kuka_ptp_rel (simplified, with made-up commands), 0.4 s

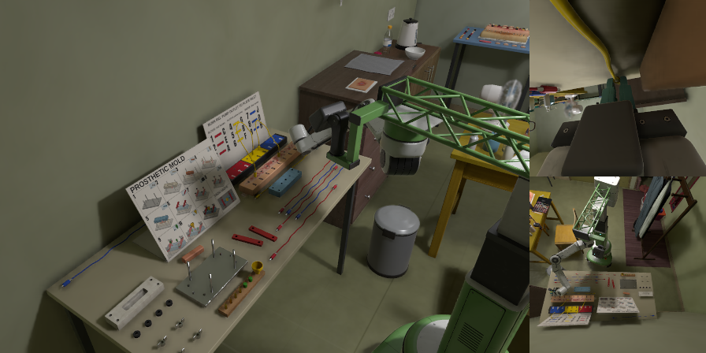R joints 42 91 -127 86 51 -84 -45, 943 -257 22, 20 -74 -64, 97 25 1, 11. Torso joints 363. Base. Camera -275 1103 1086, 63 -53 -57, -65 -76 -1

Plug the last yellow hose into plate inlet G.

PTP_REL {A1 2.04, A2 2.07, A3 9.05, A4 0.68, A5 10.45, A6 -1.73, A7 -1.38}
GRIP(0.3)
